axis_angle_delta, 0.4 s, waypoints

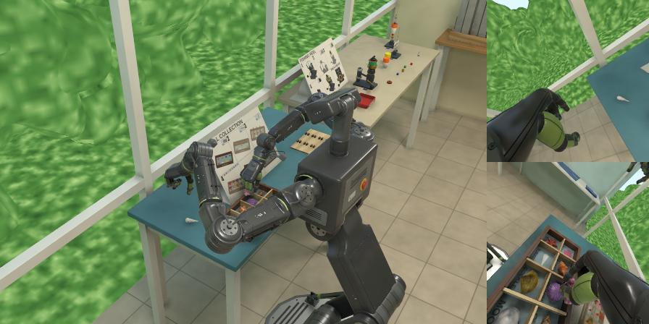R 392 -8 92, -1 0 -100, 2 100 0, 1, tips 15 35 124, 16 56 125, 7 45 63, -10 42 56, -22 42 51. L 421 377 330, -1 -1 -100, -99 -17 1, 30, tips 15 -16 124, 15 -78 125, 6 -44 74, -10 -40 66, -21 -39 60. Base. Camera -590 1308 1398, 51 -64 -57, -78 -62 0

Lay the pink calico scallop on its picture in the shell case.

right position: -1.6 12.1 -1.2; rotation: 0.04 -0.13 0.99 4.3; gripper: 0.0; thumb: 0.1 1.0 -0.3; index: 0.2 -1.0 -0.4; middle: 0.0 0.0 0.0; ring: 0.0 0.0 0.0; little: 0.1 -0.1 0.1
left position: 0.0 0.0 0.0; gripper: 2.9; thumb: 0.0 0.0 0.0; index: 0.0 0.0 0.0; middle: 0.0 0.0 -0.1; ring: 0.0 0.0 0.0; little: 0.0 0.0 0.0
base: 0.0 0.0 0.0
